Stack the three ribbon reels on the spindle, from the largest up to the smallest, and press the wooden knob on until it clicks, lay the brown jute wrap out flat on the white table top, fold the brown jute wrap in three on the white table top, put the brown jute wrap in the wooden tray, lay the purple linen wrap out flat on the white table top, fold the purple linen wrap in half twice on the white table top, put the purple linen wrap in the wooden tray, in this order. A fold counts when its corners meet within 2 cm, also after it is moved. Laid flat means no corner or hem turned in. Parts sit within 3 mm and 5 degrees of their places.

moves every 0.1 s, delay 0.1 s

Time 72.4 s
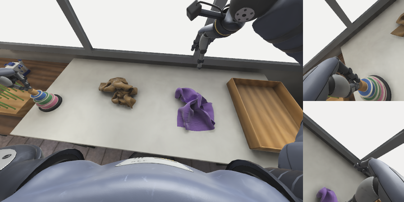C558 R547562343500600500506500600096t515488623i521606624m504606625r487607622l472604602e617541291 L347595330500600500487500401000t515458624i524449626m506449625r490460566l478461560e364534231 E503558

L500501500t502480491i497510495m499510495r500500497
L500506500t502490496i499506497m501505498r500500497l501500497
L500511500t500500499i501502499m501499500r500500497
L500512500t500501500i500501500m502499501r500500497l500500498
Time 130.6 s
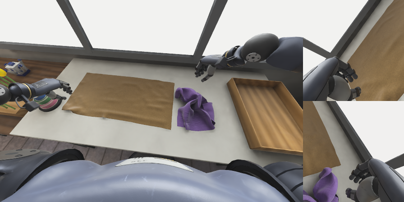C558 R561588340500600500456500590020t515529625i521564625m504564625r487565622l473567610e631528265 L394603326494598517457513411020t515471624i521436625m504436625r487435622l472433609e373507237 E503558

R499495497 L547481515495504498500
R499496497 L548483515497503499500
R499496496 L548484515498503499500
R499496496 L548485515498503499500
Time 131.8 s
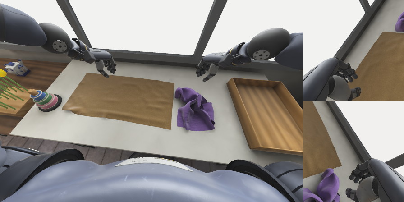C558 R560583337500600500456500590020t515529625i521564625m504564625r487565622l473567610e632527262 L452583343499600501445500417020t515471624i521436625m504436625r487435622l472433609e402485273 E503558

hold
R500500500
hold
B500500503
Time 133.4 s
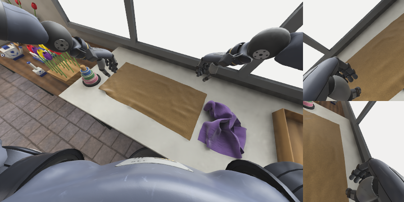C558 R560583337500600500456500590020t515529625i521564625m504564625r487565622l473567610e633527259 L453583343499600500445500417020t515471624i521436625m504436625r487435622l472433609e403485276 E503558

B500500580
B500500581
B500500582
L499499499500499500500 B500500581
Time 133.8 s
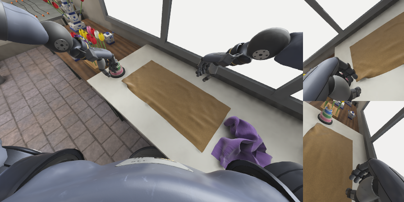C558 R560583337500600500456500590020t515529625i521564625m504564625r487565622l473567610e633527258 L453583343499600500445500417020t515471624i521436625m504436625r487435622l472433609e403485276 E503558

B500500579
B500500577
L501500500 B500500574
B500500569
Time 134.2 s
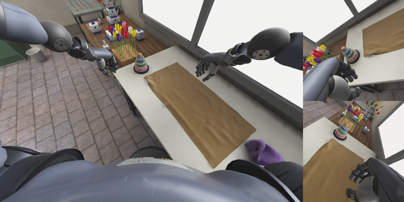C558 R560583337500600500456500590020t515529625i521564625m504564625r487565622l473567610e633527259 L452583343500600500446500416020t515471624i521436625m504436625r487435622l472433609e403485276 E503558

B500500564
B500500558
B500500552
B500500546
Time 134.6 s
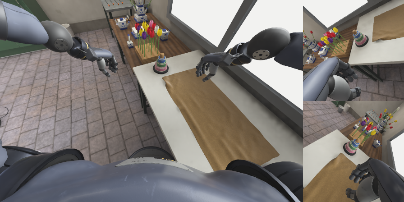C558 R560583337500600500456500590020t515529625i521564625m504564625r487565622l473567610e633527260 L453583343500600500446500416020t515471624i521436625m504436625r487435622l472433609e403485275 E503558

L501500500 B500500539
R501500500 L501500500500501500500 B500500531
B500500522
R501500499 B500500514
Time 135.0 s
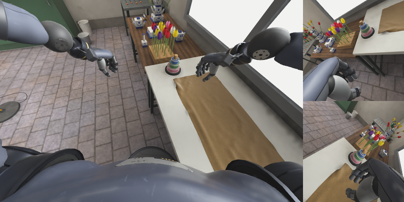C558 R560583337500600500456500590020t515529625i521564625m504564625r487565622l473567610e632527262 L453583343500600500445500417020t515471624i521436625m504436625r487435622l472433609e402485274 E503558

L502500500
B506500501
R501500500 B517500499
B530500499
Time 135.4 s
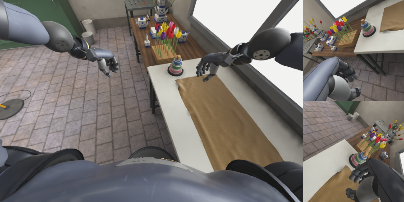C558 R560583337500600501456499590020t515529625i521564625m504564625r487565622l473567610e632527263 L453583344500600501445501417020t515471624i521436625m504436625r487435622l472433609e402485274 E503558

L499502505 B542500499
B551500499
R500501502499500500500 B557500500
B561500500
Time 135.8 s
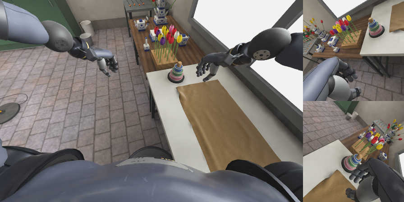C558 R560583336500600500456500590020t515529625i521564625m504564625r487565622l473567610e632527259 L453583343500600501445500417020t515471624i521436625m504436625r487435622l472433609e402485270 E503558

B562500499
B559500499
B553500500
B546500500
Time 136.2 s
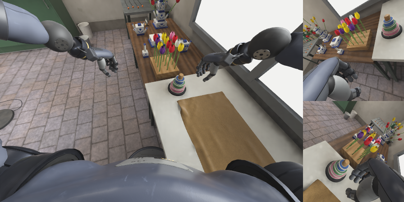C558 R560583336500600500456500590020t515529625i521564625m504564625r487565622l473567610e632527259 L453583343499600500445500417020t515471624i521436625m504436625r487435622l472433609e401485270 E503558

B536500500
B524500500
B510500500
B502500497
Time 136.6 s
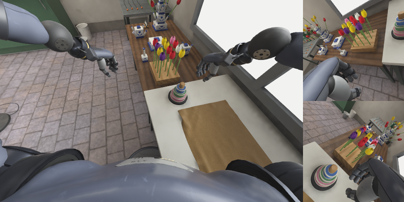C558 R560583336500600499456501590020t515529625i521564625m504564625r487565622l473567610e632527261 L453583343499600500445500417020t515471624i521436625m504436625r487435622l472433609e401485272 E503558

R500498496 L500498496 B499500492
B499500484
B500500477
B500500470
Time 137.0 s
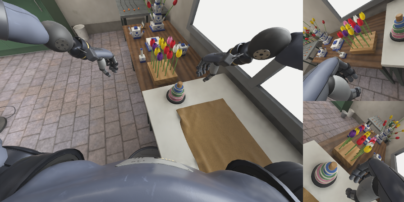C558 R560583337500600500456500590020t515529625i521564625m504564625r487565622l473567610e632527264 L453583344500600501445500417020t515471624i521436625m504436625r487435622l472433609e401485273 E503558

R501500500 L501500500 B500500464
L501499499 B500500458
B500500452
R501500500 B500500446
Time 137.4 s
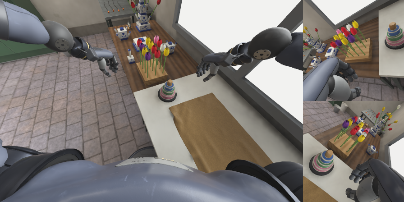C558 R560583336500600500456500590020t515529625i521564625m504564625r487565622l473567610e631527265 L453583344500600501445500417020t515471624i521436625m504436625r487435622l472433609e401485272 E503558

B500500441
L501500500 B500500437
B500500433
R501500499 B500500429
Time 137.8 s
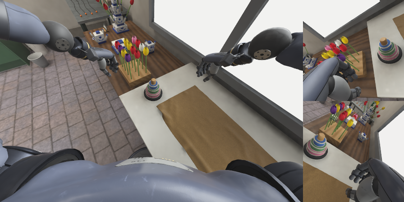C558 R561583336500600500456500590020t515529625i521564625m504564625r487565622l473567610e631527265 L453583344500600500445500417020t515471624i521436625m504436625r487435622l472433609e401485271 E503558

B500500425
B500500422
B500500420
B500500419
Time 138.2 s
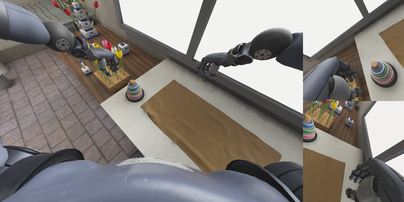C558 R561583336500600500456500590020t515529625i521564625m504564625r487565622l473567610e631528266 L453583344500600500445500417020t515471624i521436625m504436625r487435622l472433609e401485271 E503558

B500500417
B500500417
B500500417
B500500418
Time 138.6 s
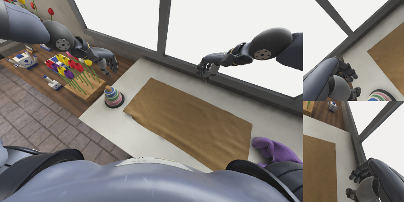C558 R561583336500600500456500590020t515529625i521564625m504564625r487565622l473567610e631528266 L453583344499600500445500417020t515471624i521436625m504436625r487435622l472433609e401485271 E503558

B500500419
B500500421
B500500423
B500500426
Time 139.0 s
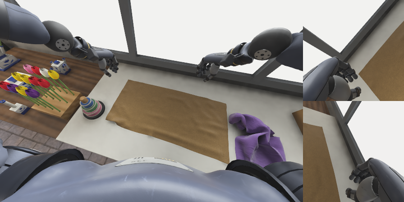C558 R561583336500600500456500590020t515529625i521564625m504564625r487565622l473567610e631528266 L453583344499600500445500417020t515471624i521436625m504436625r487435622l472433609e401485271 E503558

B500500430
B500500434
B500500439
B500500444
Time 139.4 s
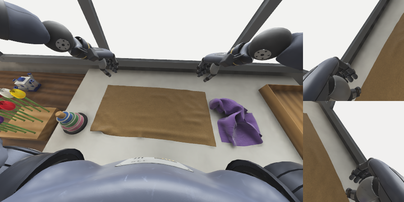C558 R561583336500600500456500590020t515529625i521564625m504564625r487565622l473567610e631528265 L453583344499600500445500417020t515471624i521436625m504436625r487435622l472433609e401485272 E503558

R499500500 B500500449
B500500455
B500500461
L499500500 B500500467
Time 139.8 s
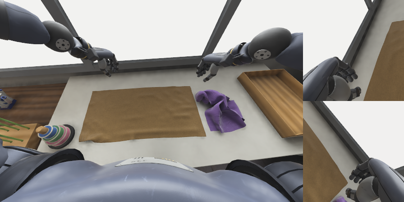C558 R561583336500600500456500590020t515529625i521564625m504564625r487565622l473567610e632528264 L453583344499600500445500417020t515471624i521436625m504436625r487435622l472433609e401485272 E503558

R499499500 B500500474
B500500481
L499500499 B500500488
R499500501 L498500499 B500500494
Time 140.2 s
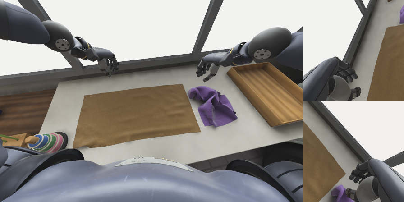C558 R560583336500600500456500590020t515529625i521564625m504564625r487565622l473567610e632527263 L453583344499600500445500417020t515471624i521436625m504436625r487435622l472433609e402485273 E503558

hold
R499500500
hold
hold
